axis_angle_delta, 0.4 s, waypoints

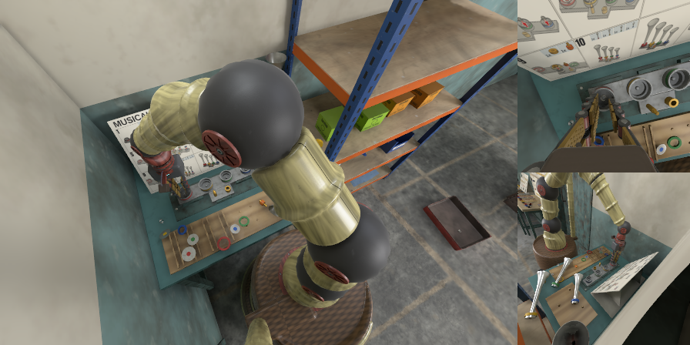R 464 292 74, 0 0 -100, -17 -99 0, 21. Camera 39 169 778, 47 -20 -86, -39 -92 0

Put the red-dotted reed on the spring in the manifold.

position: -5.3 1.2 1.4; rotation: 0.06 -0.01 1.00 24.6; gripper: 5.4
